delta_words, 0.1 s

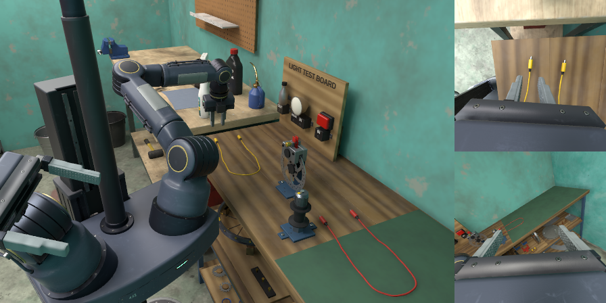R -212 309 387, 96 29 -1, -9 26 -96, 110. L -40 562 1234, -6 97 24, 96 -1 27, 30. Base. Camera 664, 0 49 87, 100 0 0

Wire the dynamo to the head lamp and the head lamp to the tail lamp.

R right 0 tipaway 0 L left 9 down 30 away 23 tipaway 7 tipleft 2 B500500500
